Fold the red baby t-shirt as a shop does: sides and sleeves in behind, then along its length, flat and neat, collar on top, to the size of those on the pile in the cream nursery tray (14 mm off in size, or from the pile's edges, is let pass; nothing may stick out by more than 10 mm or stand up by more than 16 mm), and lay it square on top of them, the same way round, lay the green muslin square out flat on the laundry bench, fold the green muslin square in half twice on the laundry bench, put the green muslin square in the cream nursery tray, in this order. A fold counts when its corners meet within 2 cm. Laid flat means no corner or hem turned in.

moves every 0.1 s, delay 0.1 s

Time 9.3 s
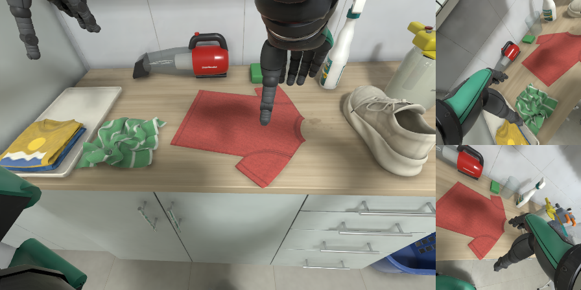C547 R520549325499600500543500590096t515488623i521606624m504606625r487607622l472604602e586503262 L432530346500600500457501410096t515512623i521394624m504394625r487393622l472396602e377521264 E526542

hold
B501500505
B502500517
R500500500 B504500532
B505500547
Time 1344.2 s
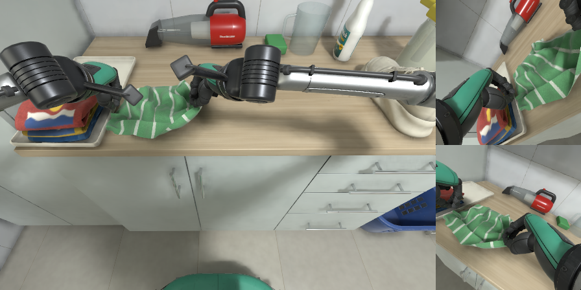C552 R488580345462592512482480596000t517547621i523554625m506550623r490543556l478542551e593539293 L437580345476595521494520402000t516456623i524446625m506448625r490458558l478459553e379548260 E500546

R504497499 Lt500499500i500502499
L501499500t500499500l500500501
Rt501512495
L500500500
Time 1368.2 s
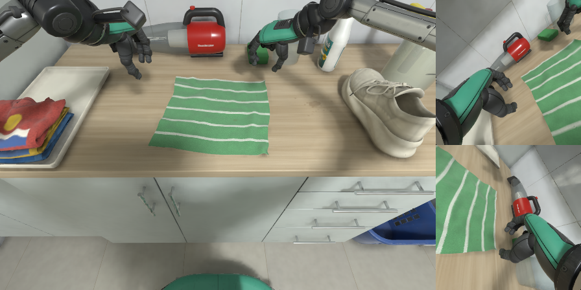C552 R532580386500596526415486550043t515518625i524576625m506576625r490540566l479539560e596535292 L454568363505598518487519403037t515479624i524427625m506427625r490459566l479461559e389552274 E500546

R501494497498510502500 L503500506
R501495496498509502500e504491498 L503500506
R501495496498510503500t500501500m500499500e504490497 L504501507501500499500m500501500e503499505
R501493496499513504500 L505501509i500501500
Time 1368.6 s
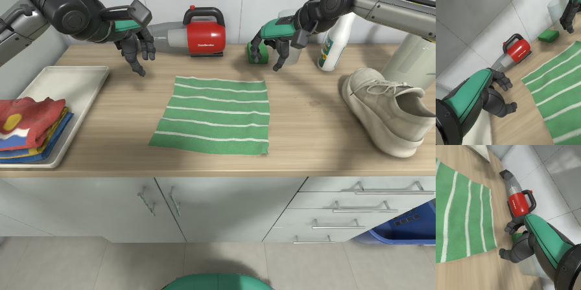C552 R533578385501597523424486563043t515518625i524576625m506576625r490540566l479539560e598531290 L456568366505598519487519403037t515479624i524427625m506427625r490459566l479461559e391552277 E500546

R500492495499515504500 L507500511
R500492495500516505500t501505499i500497499m500498499r500500499l500500499 L508501512501500499500
R500492496501517505500t500501500i500499500m500499500r499500500l500499500 L507501512502499499500
R500493496500517505500t500505500i500498500m500498500r500500499l500500499 L507501512
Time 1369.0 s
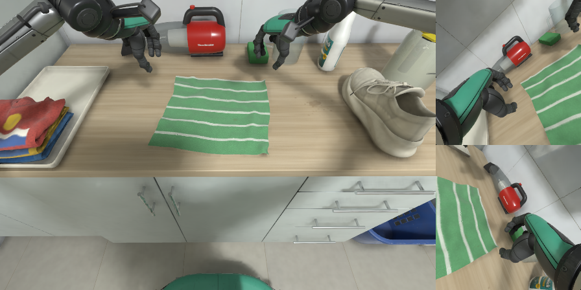C552 R533575383499597523441481579039t515520624i524574625m506574625r490540566l479539559e601528288 L458568371506598520487521403036t515479624i524428625m506428625r490459566l479461559e394552280 E500546

R500494496499516505500t500499500r500500501l501500500 L507501512501500500500m500501500
R500495496500516505500t500505500i500498500m500498500r501500500 L507501511t500499500m500501500
R500494497500515504500t500499500i500501500m501500500r500500501l500500501e501494498 L507501511502500499500m501500500
R500495497500514504500i500499500m500499500 L506501510m500499500
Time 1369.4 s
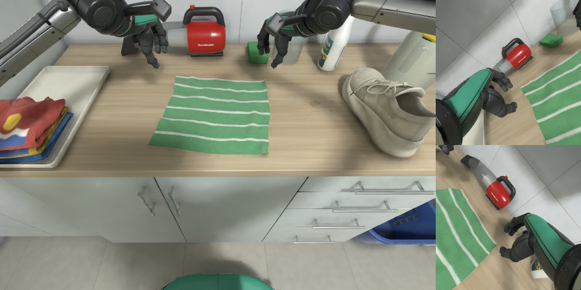C552 R533572381497597523464478591035t515523624i524573625m506573625r490540566l479539559e602526287 L462569376507597521488522403035t515479624i524428625m506429625r490459566l479461559e398553283 E500546

R499495497500514504500t500498500 L505501509
R500498497500513504500 L505501509
R500497498500512503500 L506500509501500499500m500501500
R500498499500512503500 L505500508i500501500
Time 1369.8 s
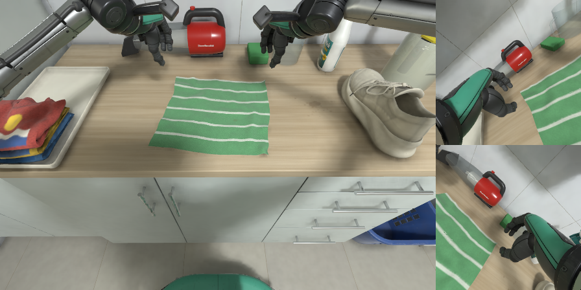C552 R533571380496597524484476596035t515521624i524572625m506572625r490540566l478539560e602526287 L464570381508597523488523404035t515478624i524428625m506428625r490459566l479461559e401554286 E500546

R499498498500511503500 L504500508
R499499498500509502500t500505500i500498500m500498500r500500499l501500499 L504500507501500500500
R500499499500507502500t500501500i500499500m500499500 L503500505
R500500500500504501500t500505499i500498500m500498499 L502500503
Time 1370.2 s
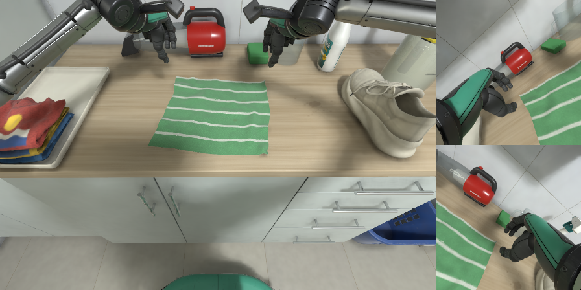C552 R533570380496597524500476597032t515523624i524571625m506571625r490540566l479539560e601526288 L466570384508597523488524404034t515478624i524429625m506429625r490459566l479461559e404554288 E500546

R500500500500502500500t500498500i500501500m500501500
Rm500501500
Ri500501500r500500501
hold
hold
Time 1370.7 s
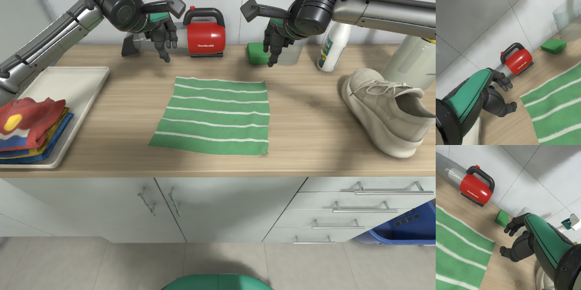C552 R533570380496597524503476597034t515522624i524572625m506571625r490540566l479539559e600526289 L466570385508597524488525404034t515478624i524429625m506429625r490459566l479461559e405554288 E500546

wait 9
L500499499
hold
hold
hold
R500504501499500500500 L500504502
R500508503498500500500 L501508504499500500500
R500511505497499500500 L501511505497499501500
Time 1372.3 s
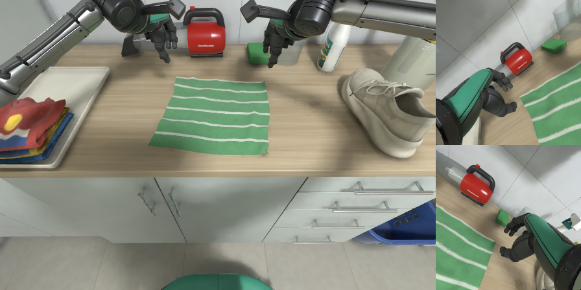C552 R533572380496597523503477597034t515522624i524572625m506571625r490540566l479539559e600526289 L466571385508597524488524404034t515478624i524429625m506429625r490459566l479461559e405554289 E500546

R500512506497499499500i500501500 L501512506497499501500
R501512507497500499500i500499500m500499500 L501512507497499501500
R500512506497500499500e493500505 L501513506497499502500
R500514506497499499500 L501514506497499502500t500499500
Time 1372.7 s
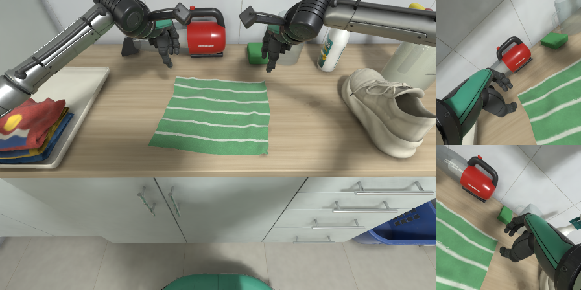C552 R533577383497598519502481598034t515522624i524571625m506571625r490540566l479539559e597528291 L467577388506598519489519402034t515478624i524429625m506429625r490459566l479461559e408555290 E500546

R500514507497499499500t500501500 L501514507497499501500t501500500
R500514507496500499500t500505499i500499500m500499500r500500499 L501514507496499501500t501495499i500502499m500503499
R500513506496500499500t500501500i500501500m500501500 L501514507496500502500t500499500i500501500m500501500
R501513505496499499500t500505500i500498500m500498500 L501514506496499502500
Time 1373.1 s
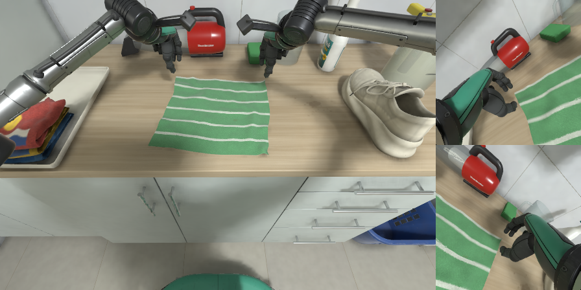C552 R533583386498599513501487599030t515525624i524570625m506570625r490540566l479539559e594529293 L467583390504599513490513401031t515476624i524430625m506430625r490459566l479461559e412556292 E500546

R501513505496499499500t500498500i500500501m500500501 L501513505496499502500
R500512504496500499500i500499500l500500501 L501512504496499502500m500499500
R500511504496500499500t500497500m500501500 L501511504497499501500
R500510503497500499500 L501511503498500501500
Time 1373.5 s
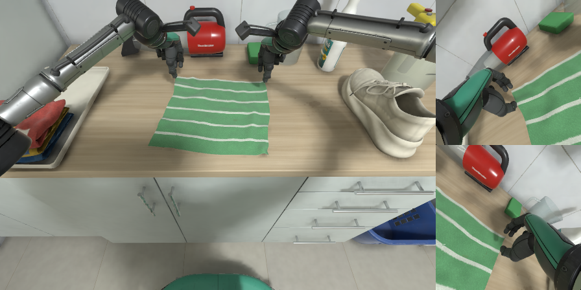C552 R533589388499600506500494600031t515524624i524570626m506570626r490540566l479539559e590531295 L467589392501600507491507401032t515477624i524430625m506430625r490459566l479461559e417556295 E500546

R500510502i500501500 L500510502498500501500
R500509501499500500500 L500510501
R500509501 L501509501
R500508501499500500500 L500508501499500500500
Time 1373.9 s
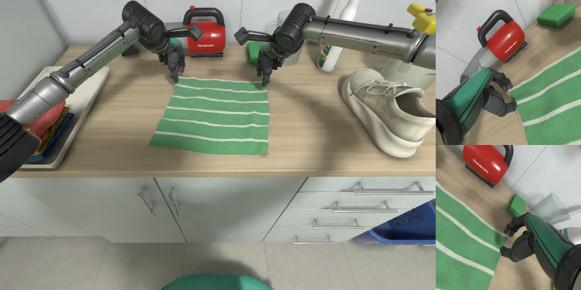C552 R533593389500600504500496600032t515523624i524570625m506570625r490540566l479539560e588533297 L467594393500600504491504400032t515477624i524430625m506429625r490459566l479461559e419556295 E500546

R500507501 L500507502
R500506501499500500500 L500506502
R500506501e497499502 L500506501499500500500
R500504501 L501505500e500498501
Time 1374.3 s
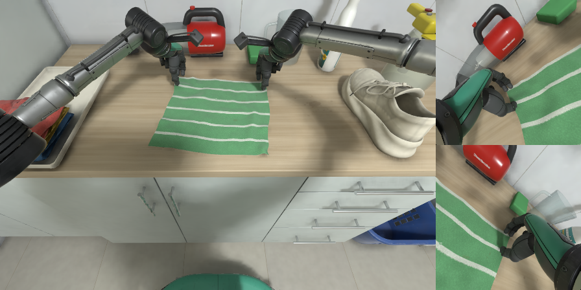C552 R533597389500600502500498600032t515523624i524570625m506570625r490540566l479539560e587535297 L467597394500600503491503400032t515477624i524430625m506429625r490459566l479461559e421557296 E500546

R500503500499500500500 L500504500
R500503500 L499502500
R500503500 L500502500499500500500
L501501500
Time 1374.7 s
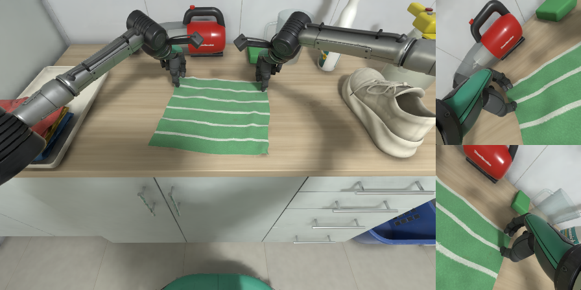C552 R533598389500600501500499600032t515523624i524570625m506570625r490540566l479539560e586535298 L467599394500600502491502400032t515477624i524430625m506429625r490459566l479461559e421557296 E500546

hold
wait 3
R500501499 L499501500
R500502499t500501501
R500502499 L500501499
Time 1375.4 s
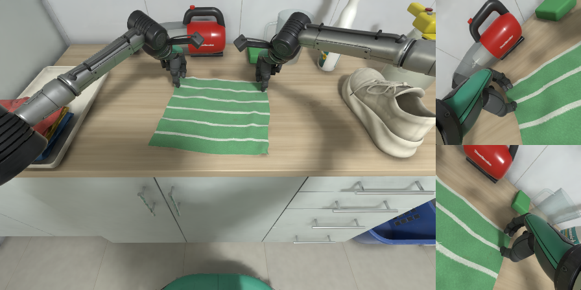C552 R533598389500600501500499600032t515523624i524570625m506570625r490540566l479539560e586535298 L467599394500600502491502400032t515477624i524430625m506429625r490459566l479461559e421557296 E500546

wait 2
Rt501499500
hold
Rt501498500
Rt501500500i500498500m500498500 Lt500499500i500501500m500502500
R500503499 L500501500t501493499i500503499m500503499
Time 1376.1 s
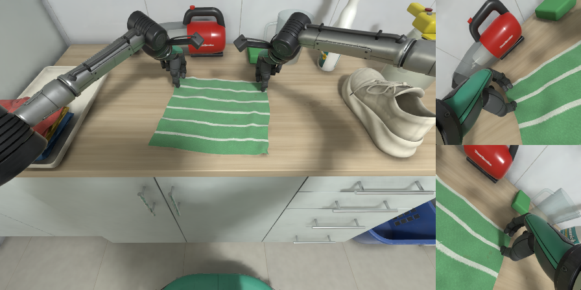C552 R533598389500600501500499600031t515524624i524570625m506570625r490540566l479539560e586535298 L467599394500600502491502400031t515476624i524430625m506429625r490459566l479461559e421557296 E500546

R500503498t501505499l500500499 L500501499t501486497i499507499m500507498r500500497l500500498
R500502498501500500500t501512498i499495499m500496499r500501498l500500498 Lt502480495i499510498m500509497l501500497
R500502498t502518495i499492498m500492497r500500497l501500497 L500500499t501487497i499507499m500506499r500500497
Rt502518495i499491498m500491497r500500497 L500500498t501490497i500507499m500506499r500500497l501499498
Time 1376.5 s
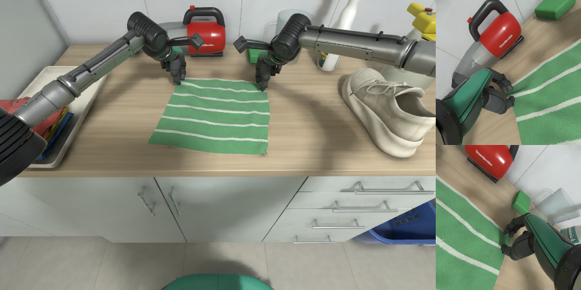C552 R533599388500600502500498600020t515531623i523566625m506567625r490540565l479539559e586535297 L467599394500600502491502400008t516461621i523438624m506438623r490460563l479461557e421557296 E500546

R501501499t501513496i499493499m500493498r500500497l501501497 Lm500504499r500500497l501500498
R501500498i500495499m500496499r500500497 L499499498t500496499i500504499m500504499l500500498
R501500497t500504499i500496499m500497500r500500497l500500498 Lt500499501i500502500m500502500r500500497l500500498
Ri500496499m500497500r500500497l500500498 L500500498t499501501l500500498
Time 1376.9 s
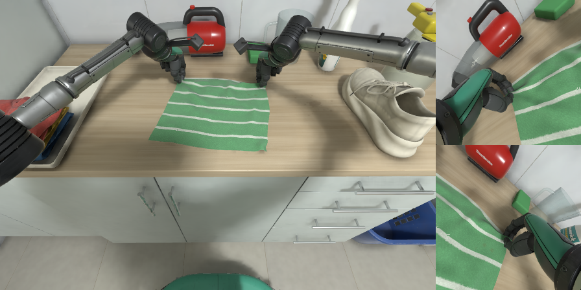C552 R533599388500600502500498600000t516546619i523559623m506558622r490540561l479540555e587535297 L467599393500600502491502400000t517456620i523442623m506442622r490460560l479460554e420557295 E500546

R500500498l500500498 L500500498t500500501m500501501r500499497l500499498
R499500498t500505499i499495499m500497499r500501497l500501498 L500500498t499501501l500499498
R499500498l500501498 L500500498
R500500498501500500500t501506498i499494499m500496499 L500500498501500500500t500496499i499504499m500503499r500499499l500499499
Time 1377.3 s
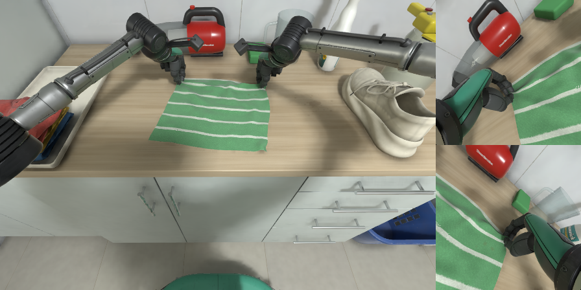C552 R533599387500600502500498600000t516546620i523558624m506557623r491541558l479540553e588535297 L467599392500600502491502400000t516457621i523443624m506443623r490459557l478459552e419558295 E500546

R500501498502500500500t501507498r499501499l500501499 L500500498t501494498i499504499m500504499
R500501498502500500500i499493498m499495499l500501499 L500499497501500500500t501491496i499506498m499505498r500499499
R500501497502500500500t501508497m499495498r499501499 L500499497502500500500t501490496m499505498r499499499
R500501497502500500500t501509497i499492498r500502499 L500500498502500500500i499507498
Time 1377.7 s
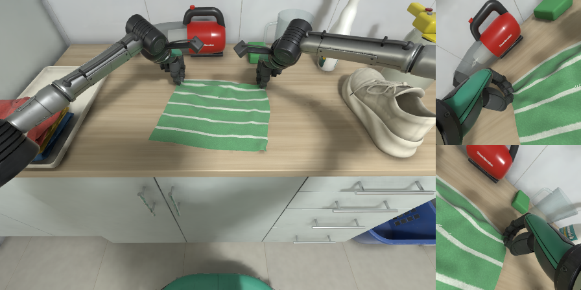C552 R533599386500600505500495600000t516546621i523558624m506556623r490542556l478542551e589535296 L467599391500600504491504400000t516457621i523444624m506445623r490458556l478459551e418558294 E500546

R500500497502500500500m500495498 L499500498502500500500t501490496
R500500497503500500500 L500500498503500499500t501489496m500505498r500499500
R500501498504500500500t501510496i499491497m500494498 L500500498503500499500
L500500498502500500500
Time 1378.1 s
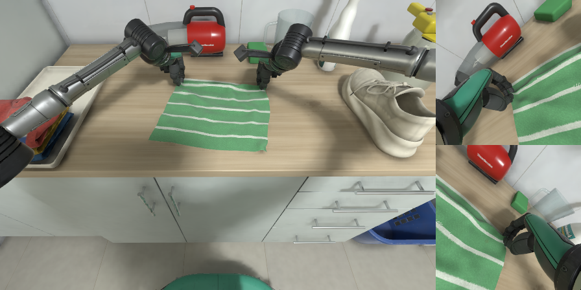C552 R533599385500600509500491600000t517546621i523558625m506556623r490543556l478542551e591535295 L467599390501600508491508401000t515456622i523444624m506445623r490457556l478458551e416559293 E500546

R500500499 L500500499i499508498
Lt502489495m500506498
Li499508497
Lt502488495i499508497
hold
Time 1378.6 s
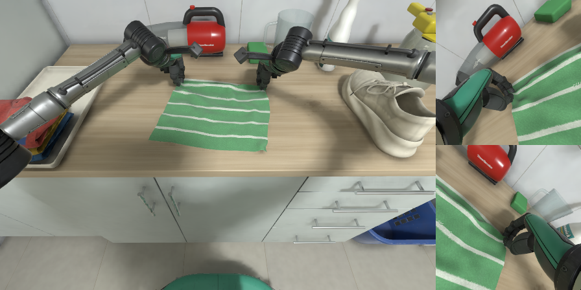C552 R533599385500599510500490599000t517546621i523557625m506555624r490543556l478542551e591535295 L467599390501600509491509401000t516457622i524445625m506446624r490457556l478458551e415560292 E500546

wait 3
R500500500499500500500 L500499500
R500499500498500500500 L500498500499500500500
R500498501497500500500 L500497501498500500500t501487495
R500496501497500500500 L500496501497500500500
